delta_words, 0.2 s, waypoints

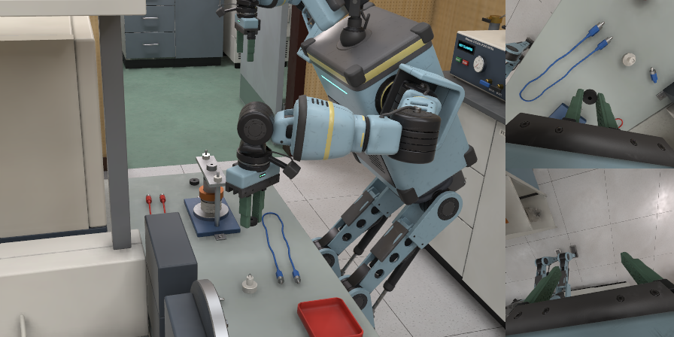R -5 501 2011, 0 100 0, -30 0 95, 110. L 23 618 1104, 0 100 0, -68 0 -73, 24. Base. Camera 716, 2 42 91, 100 -4 0

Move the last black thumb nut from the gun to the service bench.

R right 0 L right 9 down 17 near 13 cw 26 close 10 B500500500
